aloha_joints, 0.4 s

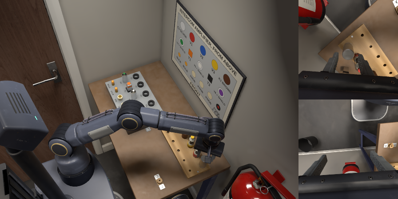R joints -19 -7 -18 108 -22 80 4, 329 -301 222, 0 1 -100, -3 100 1, 110. L joints -31 67 -6 38 -12 84 77, 595 -66 109, 0 0 -100, -72 69 0, 48. Torso joints 495. Camera 166 -464 1224, 23 56 -80, 92 -39 0
[-0.545, 1.176, -0.099, 0.668, -0.217, 1.471, 1.347, 0.44, -0.340, -0.127, -0.318, 1.877, -0.391, 1.401, 0.066, 1.00, 0.495]

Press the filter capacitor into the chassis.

[-0.529, 1.196, -0.103, 0.739, -0.218, 1.378, 1.351, 0.44, -0.340, -0.127, -0.318, 1.877, -0.391, 1.401, 0.066, 1.00, 0.495]
